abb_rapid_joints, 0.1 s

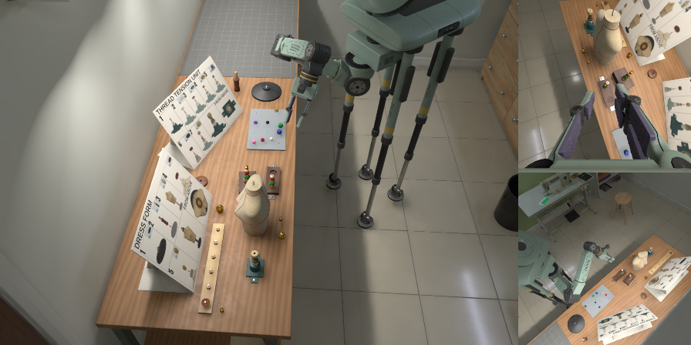R joints 39 113 -54 105 -83 97 38, 696 172 309, 50 19 -85, 54 -83 14, 34. Torso joints 568. Base. Camera 1415 1112 1360, -34 -57 -75, -84 54 -2
MoveAbsJ [39.2,112.9,-54.0,104.7,-83.4,97.1,37.6], vmax, fine, tool0;
g_MoveTo 33.7;
Set_torso [568.2];
Set_base [0.0,0.0,0.0];

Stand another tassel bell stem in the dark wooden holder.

MoveAbsJ [39.1,113.0,-54.0,104.6,-83.4,97.1,37.6], vmax, fine, tool0;
Set_base [4.2,32.3,-1.7];
